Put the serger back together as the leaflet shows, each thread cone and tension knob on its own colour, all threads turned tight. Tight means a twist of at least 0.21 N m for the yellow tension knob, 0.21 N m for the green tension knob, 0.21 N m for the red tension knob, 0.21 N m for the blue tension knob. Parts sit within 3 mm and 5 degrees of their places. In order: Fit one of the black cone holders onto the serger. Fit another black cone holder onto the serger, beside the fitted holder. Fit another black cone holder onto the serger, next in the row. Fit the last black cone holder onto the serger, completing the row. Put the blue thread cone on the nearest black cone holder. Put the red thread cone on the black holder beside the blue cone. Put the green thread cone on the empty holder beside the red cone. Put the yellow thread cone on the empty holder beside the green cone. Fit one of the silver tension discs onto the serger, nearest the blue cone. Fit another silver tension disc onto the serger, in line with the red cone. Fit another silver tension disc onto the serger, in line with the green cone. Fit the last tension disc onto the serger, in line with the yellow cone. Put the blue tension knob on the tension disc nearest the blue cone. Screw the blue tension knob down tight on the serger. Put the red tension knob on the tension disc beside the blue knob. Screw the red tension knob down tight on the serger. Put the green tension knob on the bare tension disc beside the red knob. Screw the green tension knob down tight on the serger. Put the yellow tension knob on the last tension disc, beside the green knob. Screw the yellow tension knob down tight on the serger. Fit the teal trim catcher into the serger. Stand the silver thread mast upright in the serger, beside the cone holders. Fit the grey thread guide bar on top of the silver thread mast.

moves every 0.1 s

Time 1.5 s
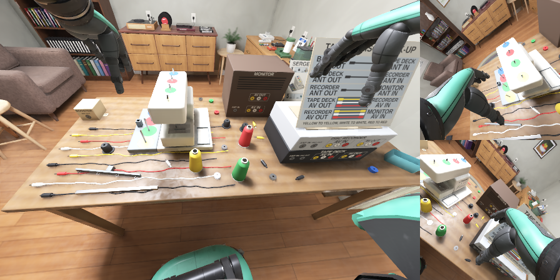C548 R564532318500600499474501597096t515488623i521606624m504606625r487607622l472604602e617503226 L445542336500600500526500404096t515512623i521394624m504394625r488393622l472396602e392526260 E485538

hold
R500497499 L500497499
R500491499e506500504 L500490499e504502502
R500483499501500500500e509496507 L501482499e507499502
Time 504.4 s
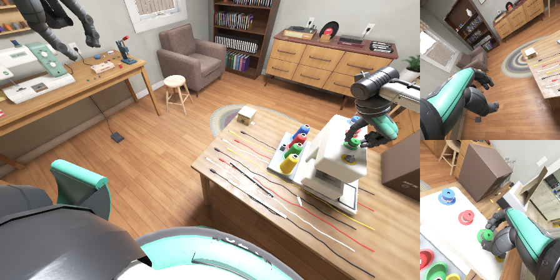C551 R622597325498600500593502464028t516523624i524566625m506567625r490541558l478540552e612538249 L429525334505599512466513407040t515481625i524426626m506426625r490460566l479460559e373535260 E520548

R500500500500452499500t499501500r500500503
R500499500500445499500r500500502l500500502
R500499500501444499500r500500502
R499500500501443500500r500500502l500500502e514494453
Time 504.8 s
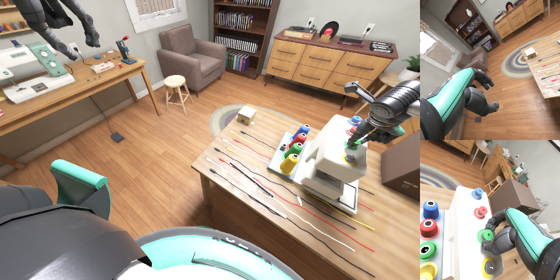C551 R621597325499600499591501541030t515524624i524569626m506569625r490541563l479540557e619536233 L429525334505599512466513407040t515481625i524426626m506426625r490460566l479460559e373535260 E520548

R499500500500443500500
R499499500501447500500
R499499500501451501500
R500499500501454501500r500499501
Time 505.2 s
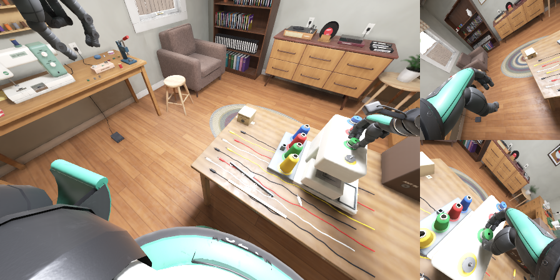C551 R621597325500600498545501589029t515524624i524569626m506569625r490541564l478540558e622535219 L429525334505599512466513407040t515481625i524426626m506426625r490460566l479460559e373535260 E520548

R500499500501456501500l500500501
R500499500501457501500r500500501
R500498500500457501500
R500499500500457501500
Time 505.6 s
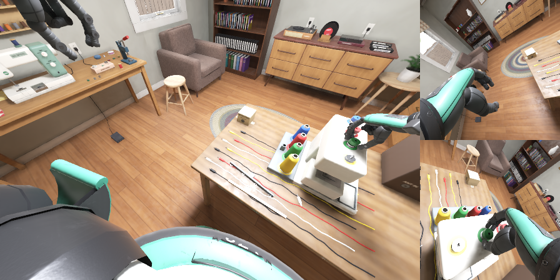C551 R621596325501600498475502597029t515524624i524569626m506569625r491540565l478540559e622536220 L429525334505599512466513407040t515481625i524426626m506426625r490460566l479460559e373535260 E520548

R500499501500454501500r500500501e494506528
R500499501500449501500
R499499500500446501500
R499501499500445501500
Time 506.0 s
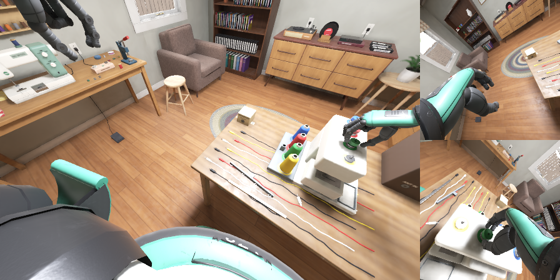C551 R621596325500600499417501556029t515524624i524569626m506569625r491540566l478540559e618540236 L429525334504599512466513407040t515481625i524426626m506426625r490460566l479460559e373535260 E520548

R500500500500450501500t500504500i500495500m500497500
R499499500499463500500t500505500i500494500m500495500
R499499499499477499500i500494500
R499499499499489499500t500499500m500495500
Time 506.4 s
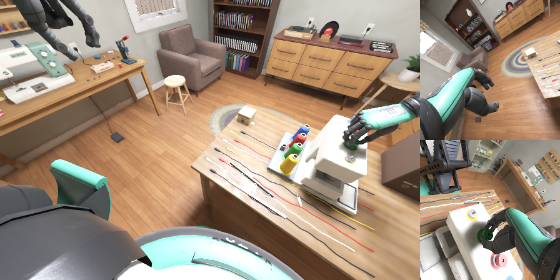C551 R621597324499600500400499504024t516526625i524564626m506565625r491540566l478540559e608540255 L429525334504599512466513407040t515481625i524426626m506426625r490460566l479460559e373535260 E520548

Rt500506499i500497499m500499500
Rt500513497i499495498m500497498r499500497l501500498
R501500500499500500500t500519495i499494498m500495497
Rt500517495r500500497l501500497
